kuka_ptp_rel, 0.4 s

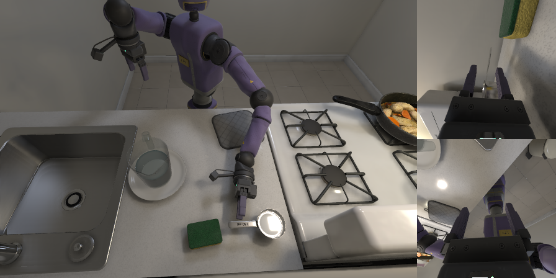R joints 121 1 -79 65 -70 110 -110, 354 44 237, 0 0 -100, 0 -100 0, 68. L joints 40 76 -63 63 -57 -32 63, 430 568 55, 84 54 -1, -1 0 -100, 35. Torso joints 351. Camera 606 588 623, -44 -38 -81, -68 74 2

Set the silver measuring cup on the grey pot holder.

R: PTP_REL {A1 0.04, A2 0.08, A3 0.05, A4 0.23, A5 0.06, A6 -0.01, A7 0.18}
L: PTP_REL {A1 8.47, A2 -10.68, A3 -0.12, A4 -20.62, A5 -20.31, A6 7.68, A7 15.31}
